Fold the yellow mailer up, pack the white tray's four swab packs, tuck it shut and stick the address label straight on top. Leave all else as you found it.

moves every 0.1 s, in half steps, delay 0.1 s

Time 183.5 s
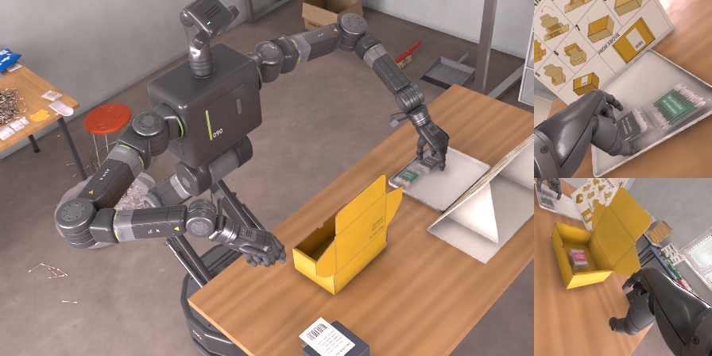C541 R468802511518598499598482492039t515509624i515584625m506544574r490540566l478539559e357761515 L594840635501600501433500574045t515494625i515412626m506456574r490460566l478461560e539761714

L500500502t501475497i502525497m500500497r500500497l501500497
Lt501479496i501520496m500500497r500500497
Lm500500497r500500497l501500498
Lm500500497r500500497l500500498
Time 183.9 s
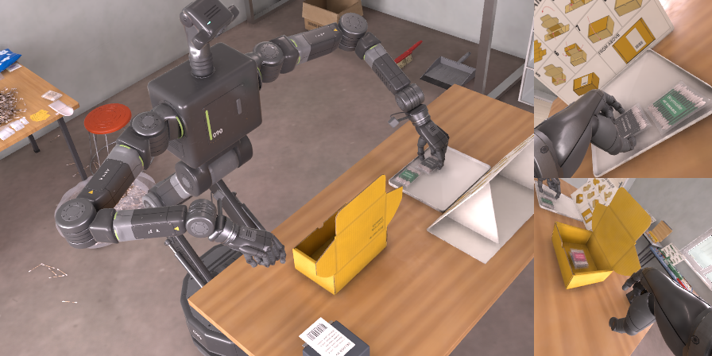C541 R468802511518598499598482492039t515509624i515584625m506544574r490540566l478539559e357761515 L594840635501600501433500574032t515486625i515421625m506456570r490460562l479461556e539761714

Lm500500497r500500497l500500498
hold
Lm500500497r500499497l500499498
L498500502
L489500511m500500497l500499498
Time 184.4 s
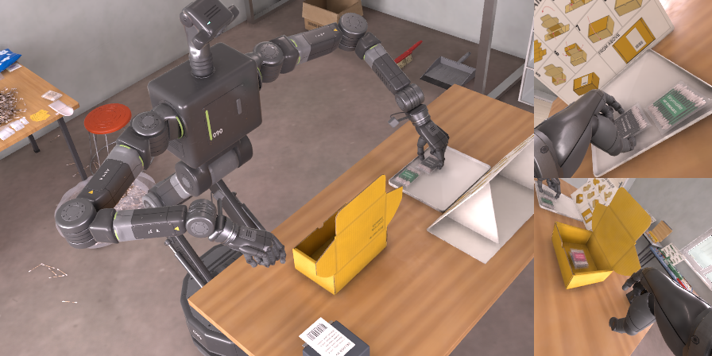C541 R468802511518598499598482492039t515509624i515584625m506544574r490540566l478539559e357761515 L594840635501600501433500574033t515486624i515421625m506456566r490460559l479460554e539761714

L480498521
L474498530m500499498r500499499l500499499
L472498530
L480492519
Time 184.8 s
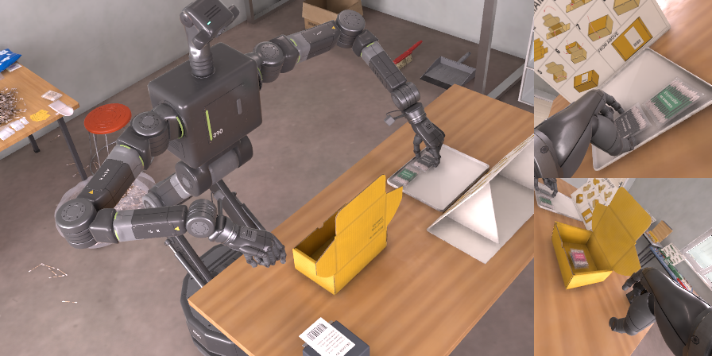C541 R468802511518598499598482492039t515509624i515584625m506544574r490540566l478539559e357761515 L591840639501600501433500574033t515486624i514421625m506456563r490459557l478459552e536759717

L494480502t500480497r500499499
L501450492
L497426486
L475428464
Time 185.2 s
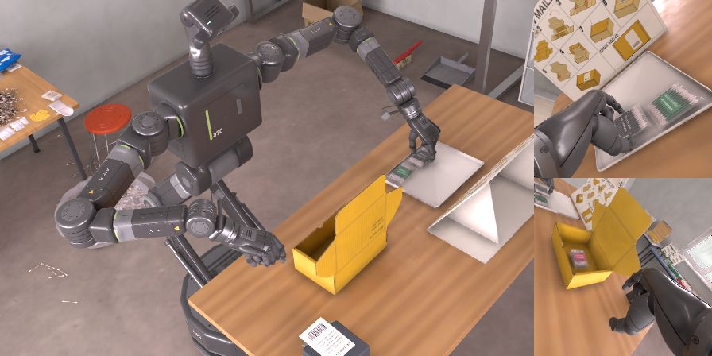C541 R468802511518598499598482492039t515509624i515584625m506544574r490540566l478539559e357761515 L589835641501600501433500574033t515486624i514421625m506455563r490458556l478459551e534757720

L451446440
L436464423
L430474418502498500500
L428478416
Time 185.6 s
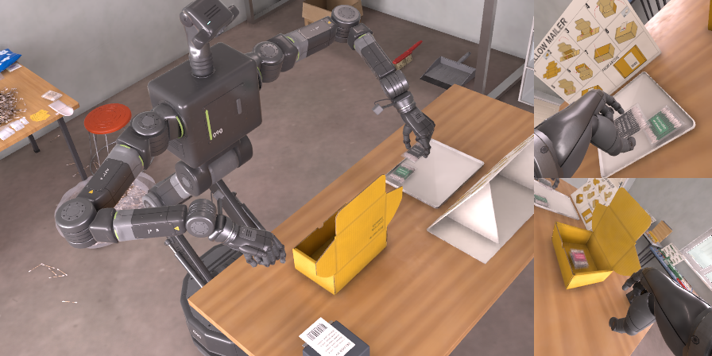C541 R468802511518598498598482492039t515509624i515584625m506544574r490540566l478539559e357761515 L580824630501600501432500574033t515486624i514421625m506455563r490458556l478459551e535757719

L430480418500498500500e534512447
L430478418
L430476418
L428478418
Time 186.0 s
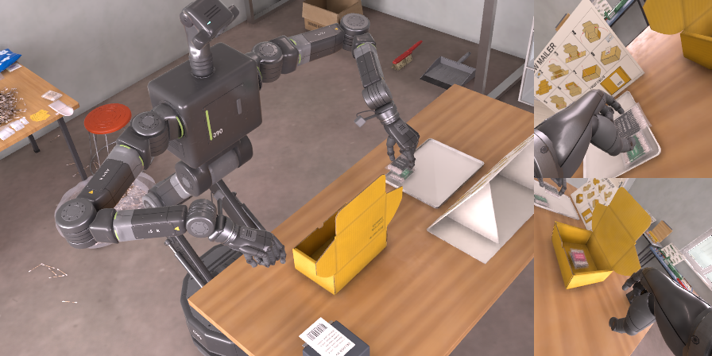C541 R468802511518598498598482492039t515509624i515584625m506544574r490540566l478539559e357761515 L565819613501600501431500573033t515486624i514421625m506455563r490458556l478459551e542760708

L430478418
L430478418500498500500
L430480418
L430484416e519510389
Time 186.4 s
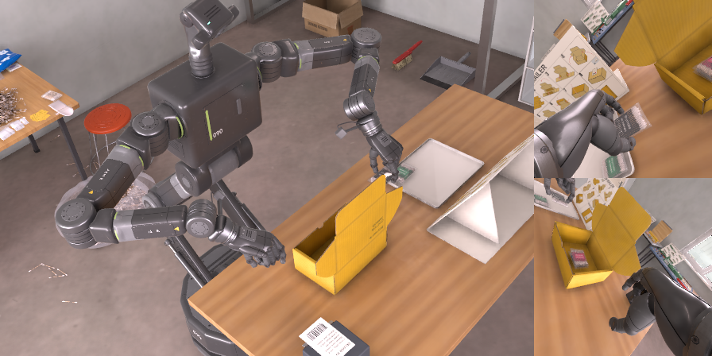C541 R468802511518598499598482492039t515509624i515584625m506544574r490540566l478539559e357761515 L550815595501600501431500572033t514486624i514421625m506455563r490458556l478459551e549764690

L433486414e511506383
L437490413e503508384
L437494413500498500500e493514381
L439496411e485510384
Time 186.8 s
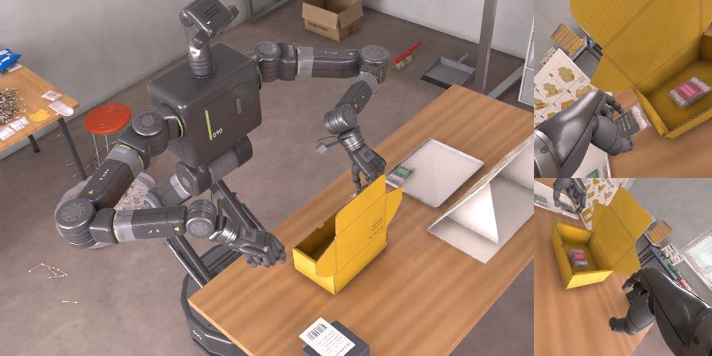C541 R468802511518598499598482492039t515509624i515584625m506544574r490540566l478539559e357761516 L536812577501600501431500572033t514486624i514421625m506455563r490458556l478459551e552767666

L439498411e477506386
L441498413e470504393
L442502415e462508397
L453522430498498500500e464516423
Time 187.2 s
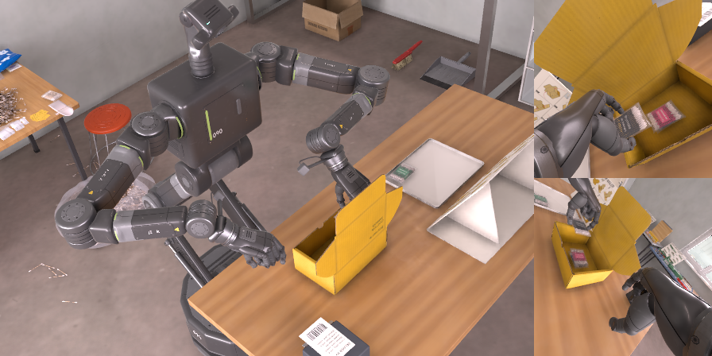C541 R468803510518598499598482492039t515509624i515584625m506544574r490540566l478539559e357761515 L523812557501600502430499571033t514486624i514421625m506455563r490458556l478459551e547768642

L468548453e468526447
L482566476e480534476
L496570496
L500562504
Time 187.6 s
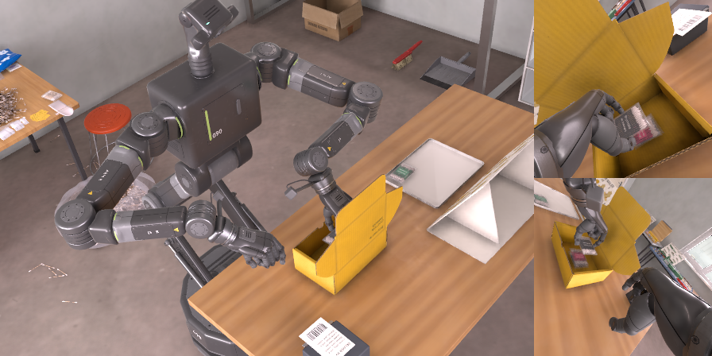C541 R467802510518598499598482492039t515509624i515584625m506544574r490540566l478539559e357761515 L515821545501600502429500571033t514486624i514421625m506455563r490458556l478459551e541773630

L502548504
L500532502
L500520502
L500508502
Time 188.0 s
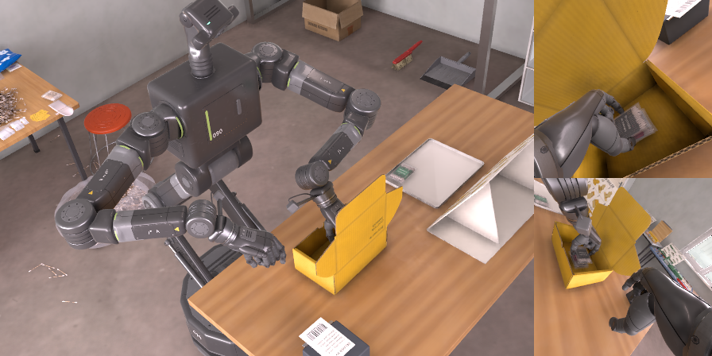C541 R468802511518598499598482492039t515509624i515584625m506544574r490540566l478539559e357761515 L515832545501600501429500571033t514486624i514421625m506455563r490458556l478459551e539779631

hold
hold
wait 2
L502500506
hold
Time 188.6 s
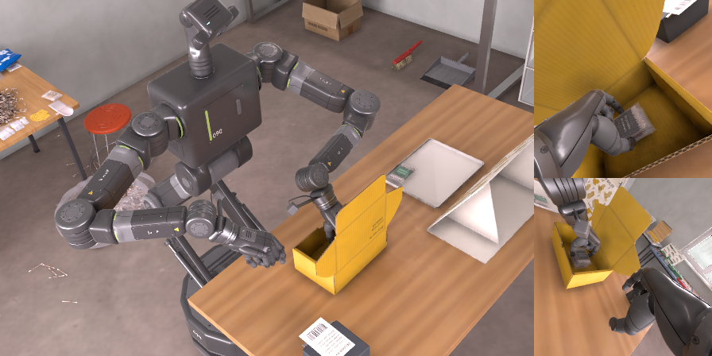C541 R467802510518598499598482492039t515509624i515584625m506544574r490540566l478539559e357761515 L515833545501600501429500571033t514486624i514421625m506455563r490458556l478459551e539780631

L502500506
hold
hold
hold
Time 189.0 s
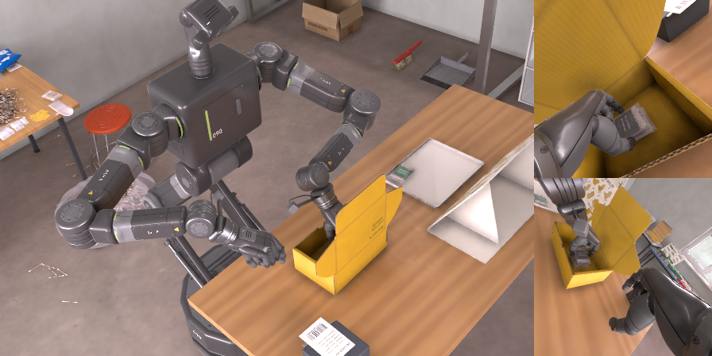C541 R467802511518598499598482492039t515509624i515584625m506544574r490540566l478539559e357761515 L516833546501600501429500571034t514487624i515421625m506455563r490457556l478459551e539780631

Lt500483498i502517498r499499500
Lt500493499i501507499r500499500
Lt500501500i500499500r500501500
Lt500501500i500499500r500501500
Lt500501500i500499500
Lt500502500i500498500
Lt500504500i500496500m500500501
Lt500507500i500493500m500501505r500502503l500501504
Lm500500506r500501506l500501503
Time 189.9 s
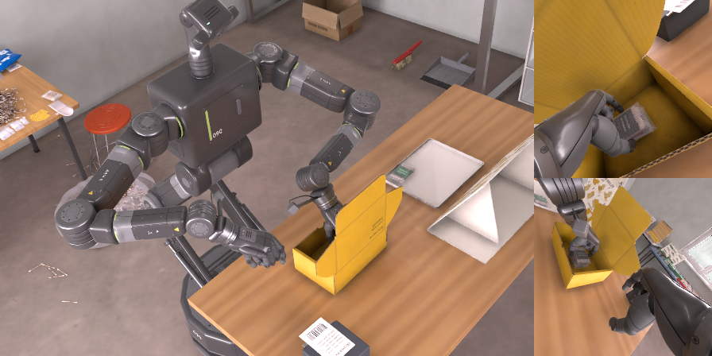C541 R468802511518598499598482492039t515509624i515584625m506544574r490540566l478539559e357761515 L516834546501600501429500571039t514490624i515417625m506455563r490458556l478459551e539780631

Lt501503500m500500506r500501505l501502506
L500494502m500500506l501501504
L500460502m500501505r500500502l501501504
L500416502r500500502e511454493
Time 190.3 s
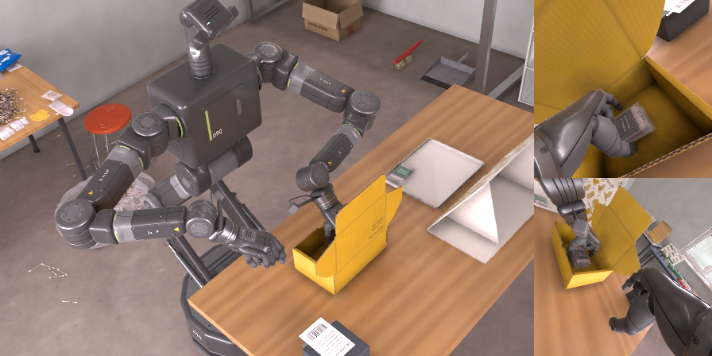C541 R468802511518598499598482492039t515509624i515584625m506544574r490540566l478539559e357761515 L516834546501600501429500571046t515495624i514412625m506456571r490460562l479461557e539780631

L507394513r500500502
L514398527m500500501r500500502
L532434557500498500500r500500502
L550472582
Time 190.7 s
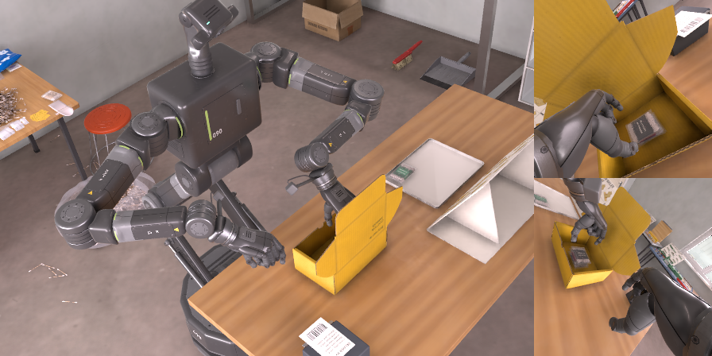C541 R467802510518598499598482492039t515509624i515584625m506544574r490540566l478539559e357760516 L517815548501600501429500571046t515495624i515412625m506457574r490460564l479461559e543770632

L558496599500496500500e536492601
L558502601e530490609
L556502599502498502500e521490612
L557504597502498502500e513492615
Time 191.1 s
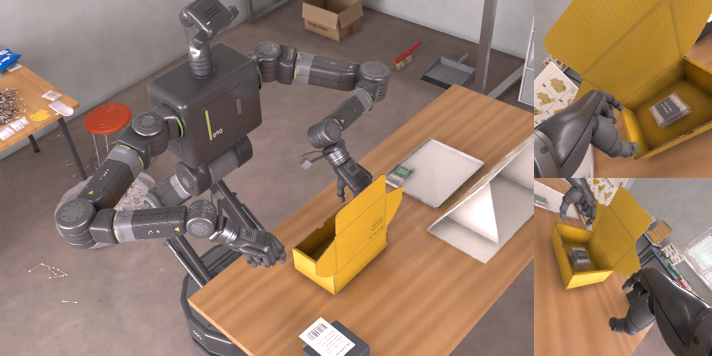C541 R468802511518598499598482492039t515509624i515584625m506544574r490540566l478539559e357761516 L528812567501600500428501569046t515495624i515412625m506457574r490460566l479461559e550768653

L561508595500496500500e505492619
L563514595500496500500e495490620
L563520593
L563524589500498500500
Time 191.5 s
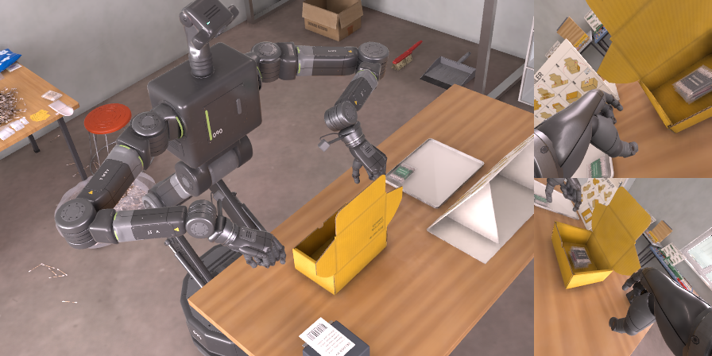C541 R468802511518598499598482492039t515509624i515584625m506544574r490540566l478539559e357760516 L541814587501600501426500568046t515495624i515412625m506457574r490460566l479461559e551766678

L563528587500496500500
L565530587
L567530588500496500500
L565530587
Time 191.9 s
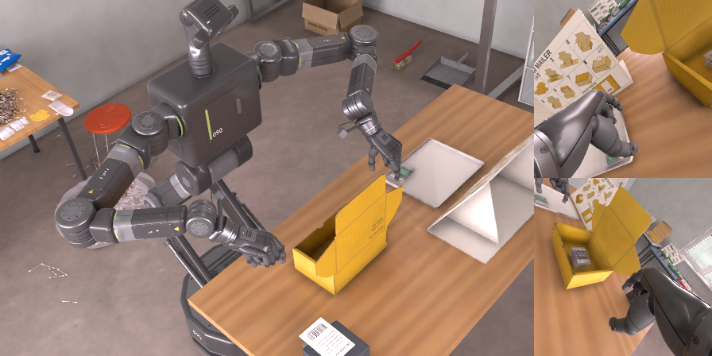C541 R468802511518598499598482492039t515509624i515584625m506544574r490540566l478539559e357760516 L555820606501600500425500566046t515495624i515412625m506457574r490460566l479461559e545764701

L565530587500496500500
L562528583
L542518557
L516506523
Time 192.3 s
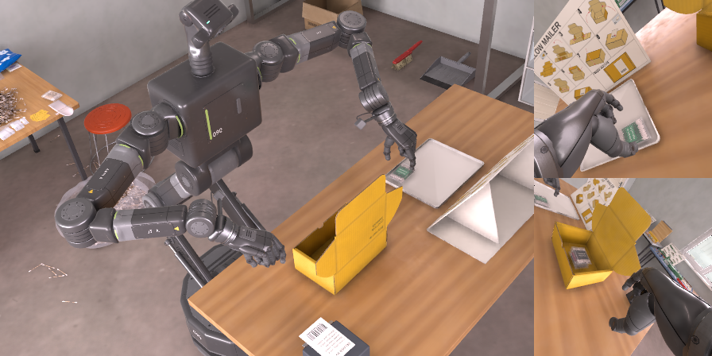C541 R468802511518598499598482492039t515509624i515584625m506544574r490540566l478539559e357760516 L569826624500600501424500564046t515495624i515412625m506457574r490460566l479461559e537759716

hold
hold
L500498498
L500500498
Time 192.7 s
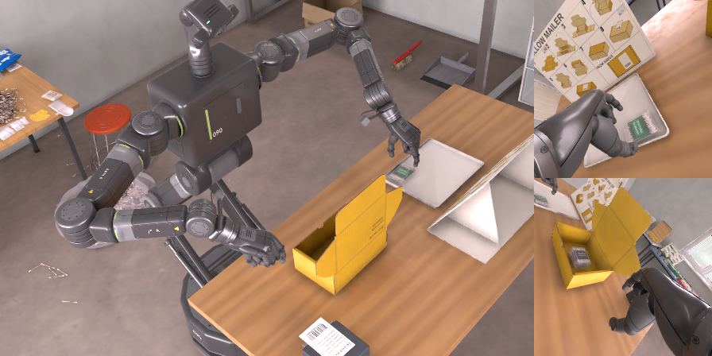C541 R468802511518598499598482492039t515509624i515584625m506544574r490540566l478539559e357760516 L571827627500600500424500564046t515495624i515412625m506457574r490460566l479461559e536758718

L500524496504502506500
L502554494507506511500
L502556496507506509500
L500540498
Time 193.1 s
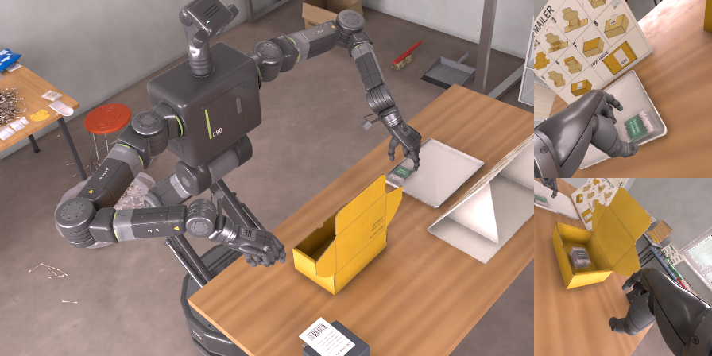C541 R467802511518598498598482492039t515509624i515584625m506544574r490540566l478539559e357760516 L571833627497600503425495566046t515495624i515412625m506457574r490460566l479461559e538760715

L498520500
L500510500
L502504498
L502502496
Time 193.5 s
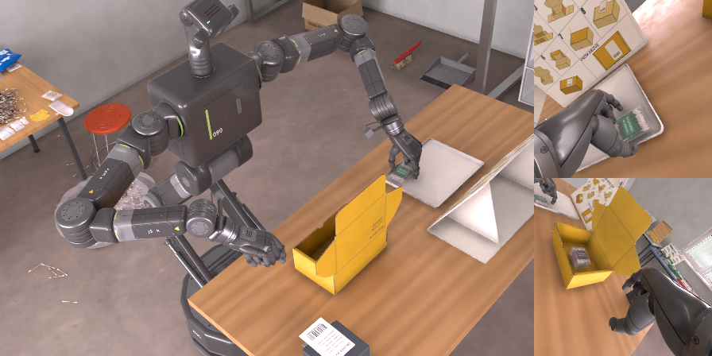C541 R468802511518598499598482492039t515509624i515584625m506544574r490540566l478539559e357760516 L571839627495600505426493567046t515495624i515412625m506457574r490460566l479461559e539762713

L507500492t500499500
L511500491i501500500
L513502489t500498500
L513502487
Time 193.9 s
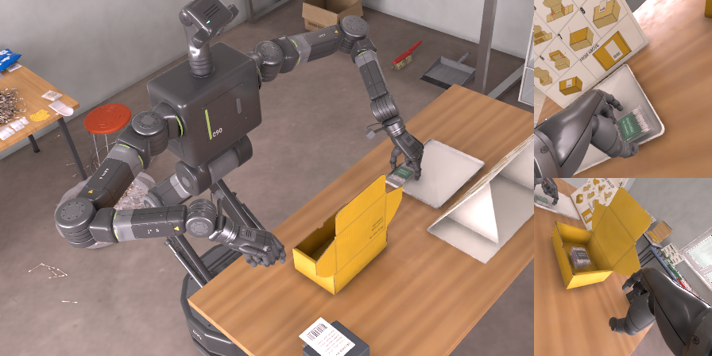C541 R468802511518598499598482492039t515509624i515584625m506544574r490540566l478539559e357760516 L573839625495600505426493567047t515496624i515412625m506457574r490460566l479461559e540763712

L513504487t499497500e509500487
L511504491
L504504498t499496500
L496504504
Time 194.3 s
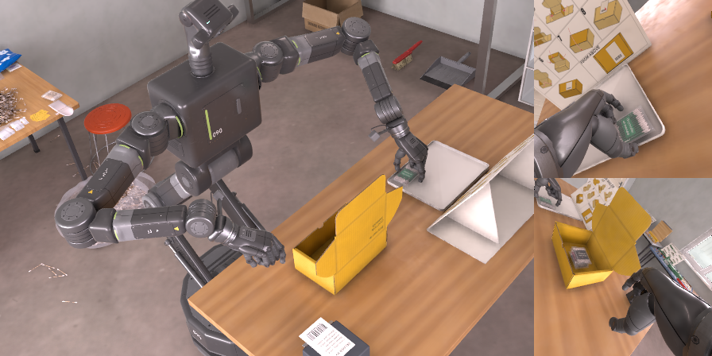C541 R467802511518598499598482492039t515509624i515584625m506544574r490540566l478539559e357761516 L575839623495600504426494567047t515496624i515413625m506457574r490460566l479461559e541763709

L494504506
Lt500496501
Li500501501
hold
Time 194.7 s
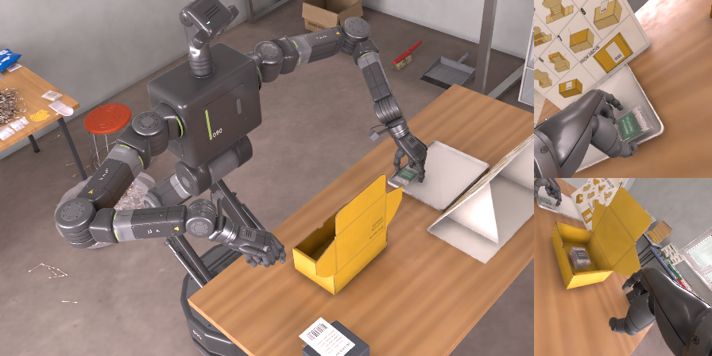C541 R467802511518598499598482492039t515509624i515584625m506544574r490540566l478539559e357761516 L575839623495600504426494567046t515494624i515410625m506457574r490460566l479461559e541763710

hold
L493506508t501496500i501505500
L487506515t501485499i501516499m500500497r500500498l500499498
L480506521t502473497i502528497r500500497l500500497
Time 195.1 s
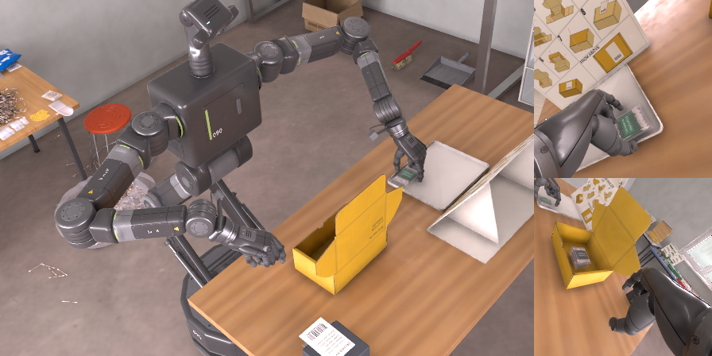C541 R467802511518598499598482492039t515509624i515584625m506544574r490540566l478539559e357761516 L574839624495600504426494567042t515492625i515412626m506457574r490460566l479461559e541763710

L478506520t502476496i502526496m500500497r500500497l501500497
L485502515t502481497i501520497m500500497r500500497l501499498
L491500509t502488498i501514498m500500497r500500497l501499498
L498498504t501493499i500510499m500500497r500500497l500500498
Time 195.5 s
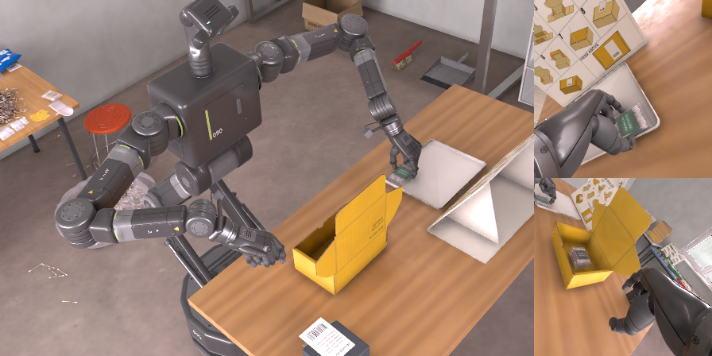C541 R467802511518598499598482492039t515509624i515584625m506544574r490540566l478539559e357761516 L571839627495600504426494567032t515484624i515419625m506457570r490460562l479460556e539762713

L502498498t501495500i500507500m500500497r500500497l500500498
L506498494t501496500i500505500m500500497l500500498
L509498491t500501500i501500500m500499498r500499499l500499499
L513498487t500499500i500499500m500500502r500499502l500500502
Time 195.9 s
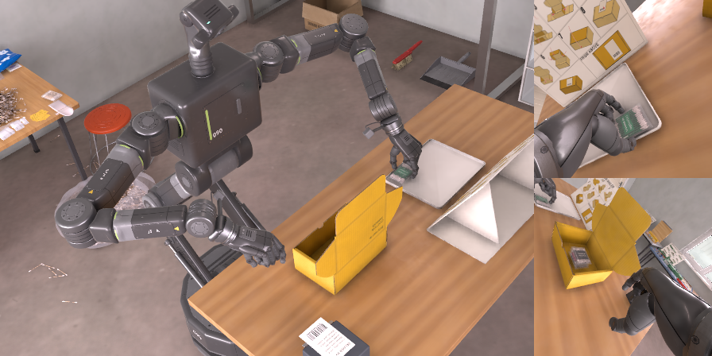C541 R468802511518598499598482492039t515509624i515584625m506544574r490540566l478539559e357761516 L571839626495600505426493567034t515487624i515419626m506456566r490460559l479460553e539762713

L515498485m500500505r500499504l500501503
L515498487t500498500r500500504l500501504
L513498487i500501500m500500504r500500503
hold
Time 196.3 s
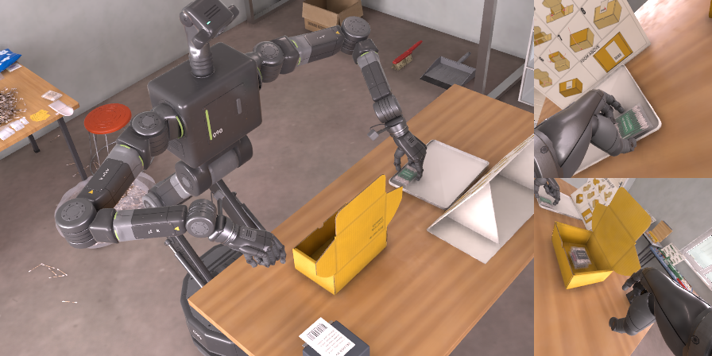C541 R468802511518598499598482492039t515509624i515584625m506544574r490540566l478539559e357761516 L574839624495600505426493567036t515488624i515418626m506456570r491459563l478461557e540763710

L500496500r500500502l500500501
hold
L498498502
hold
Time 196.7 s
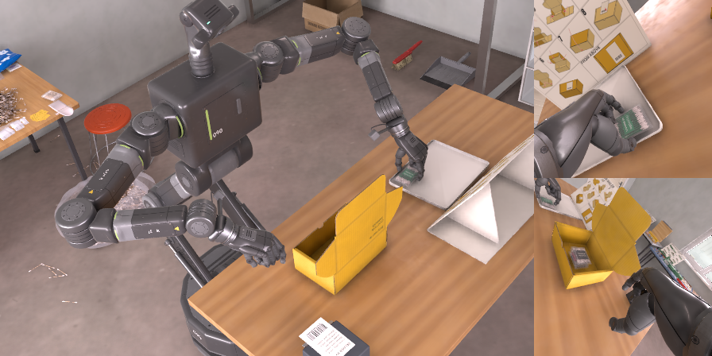C541 R468802511518598499598482492039t515509624i515584625m506544574r490540566l478539559e357761516 L575839623495600505426493567035t515488624i515418626m506456572r491459565l478461558e541763710

Lm500500501
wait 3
L498498500
hold
hold
Lt500498500i500502500
Lt500494500i500507500m500500499r499500499
Lt500489499i501511499m500500497r499500497l501500498
Lt500486498i501513498
Lm500500497r500500497l501499498
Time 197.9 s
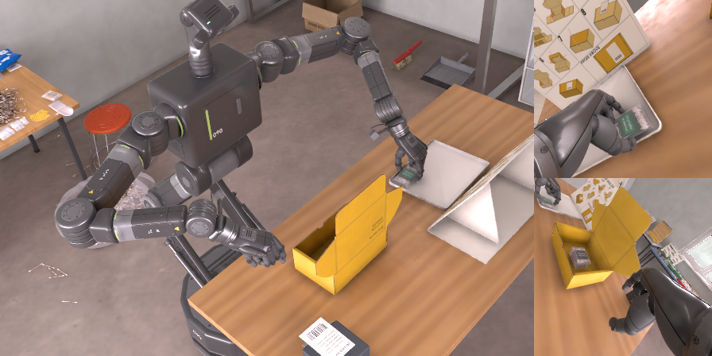C541 R468802511518598499598482492039t515509624i515584625m506544574r490540566l478539559e357761516 L575839623495600505426493567034t515487624i515420625m506456571r490459563l479461557e541763710

Lt501485498i501513498m500500497r500500497l501499498
Lm500500497l500499498
L500496498m500500497r500499497l500500498
L500492498
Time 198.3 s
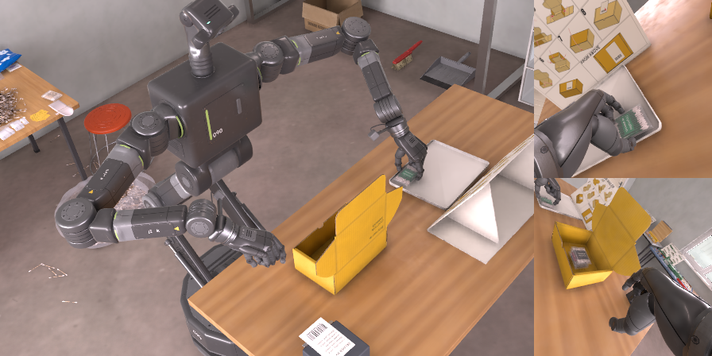C541 R468802511518598499598482492039t515509624i515584625m506544574r490540566l478539559e357761516 L575839623495600505426493567033t515487624i515421625m506456567r490459560l479459554e541763710

L504488502m500500497r500499497l500499498
L511486509
L527486518
L540488523i501513499m500499498r500499499l500499499
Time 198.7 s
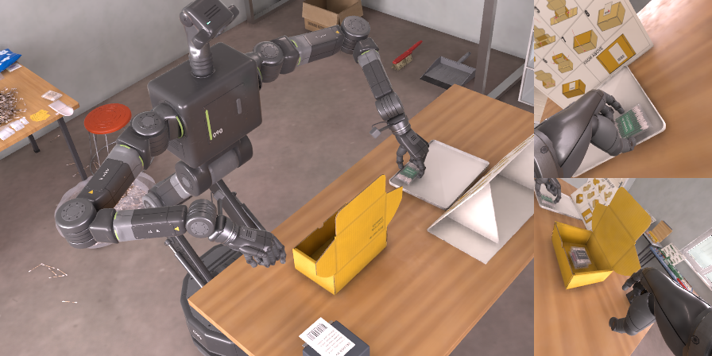C541 R468802511518598499598482492039t515509624i515584625m506544574r490540566l478539559e357761516 L576837624495600505426493567033t515486624i515420625m506456564r490458557l478459552e540762711

L533492519
hold
hold
hold
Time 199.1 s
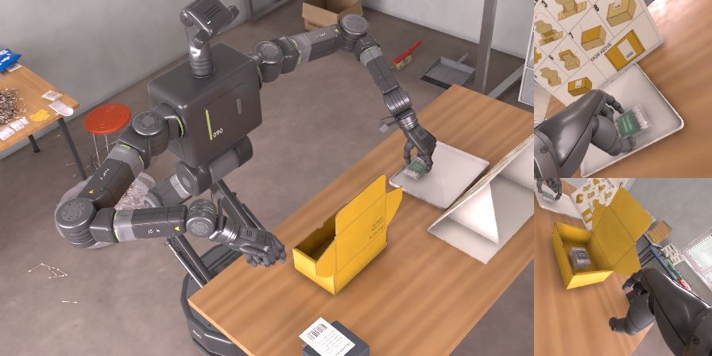C541 R468802511518598499598482492039t515509624i515584625m506544574r490540566l478539559e357761516 L582836627495600505426493567033t515486624i515420625m506455563r490457556l478458551e540761712

hold
L496468498
L491438491
L470434468
L446450442500502500500
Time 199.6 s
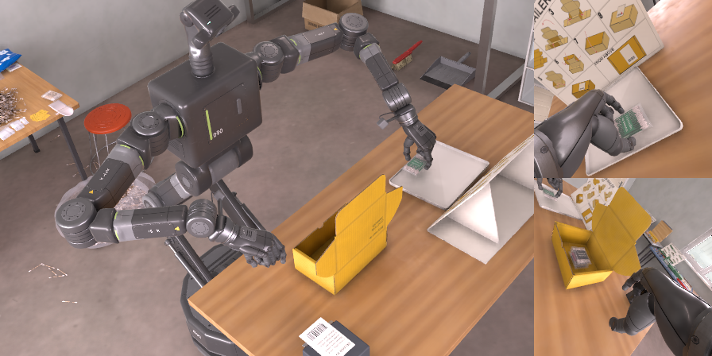C541 R468802511518598499598482492039t515509624i515584625m506544574r490540566l478539559e357761516 L581829627495600505426494567033t515486624i515420625m506455563r490457556l478458551e539760713

L434464423
L432472420e528508446
L430474420500502500500e529508436
L432474422e530506430
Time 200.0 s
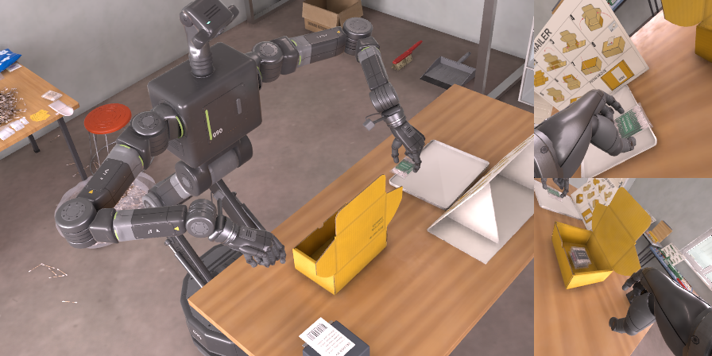C541 R468802511518598499598482492039t515509624i515584625m506544574r490540566l478539559e357761516 L568821612495600505426494567033t515486624i515420625m506455563r490457556l478458551e544761705

L430476420500502502500e528512422
L428474420e525512414
L430474420500502500500e521510409
L432476420e518506403
